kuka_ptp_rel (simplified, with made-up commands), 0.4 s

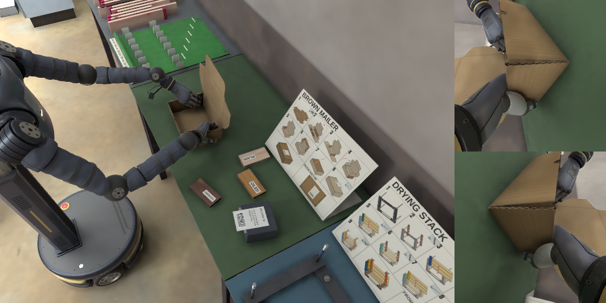R joints 32 19 -19 71 53 -47 -91, 700 -198 826, 70 -14 -70, 22 98 2, 8, tips 18 38 124, 20 61 124, 4 60 125, -12 60 123, -27 61 109. L joints 47 12 -44 57 64 -38 -90, 721 49 825, 71 1 -71, -3 100 -2, 7, tips 18 -40 124, 21 -61 125, 4 -63 124, -12 -64 121, -27 -66 109. Torso joints 699. Base. Camera 300 -1047 1933, 29 54 -79, 88 -48 0

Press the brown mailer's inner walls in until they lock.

R: PTP_REL {A1 -0.23, A2 -0.21, A3 0.03, A4 -0.57, A5 0.50, A6 1.05, A7 -1.18}
R: GRIP(0.0)
R: SET_thumb({thumb_x -1.4, thumb_y -0.8, thumb_z 0.4})
L: PTP_REL {A1 -0.69, A2 0.09, A3 0.05, A4 0.30, A5 -0.07, A6 1.31, A7 -0.82}
L: GRIP(0.0)
SET_torso({t1 -1.3})
